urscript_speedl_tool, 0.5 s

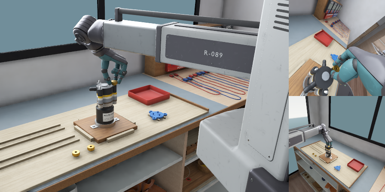R -101 372 1045, 0 100 0, 77 0 64, 16, tips 16 32 122, 23 60 122, 6 64 122, -8 30 72, -16 31 63. Base. Camera 572, 1 38 92, 100 -3 0

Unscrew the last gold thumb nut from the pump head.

speedl(in_tool([-0.004, -0.003, 0.003, 0.01, -0.02, -2.19]), a=5)
rq_move(253)
set_thumb([0.000, 0.008, -0.004])
set_index([0.001, -0.002, 0.000])
set_middle([-0.001, -0.002, 0.000])
set_ring([0.001, -0.003, -0.013])
set_little([0.000, -0.001, -0.008])
set_base([0.000, 0.000, 0.000])
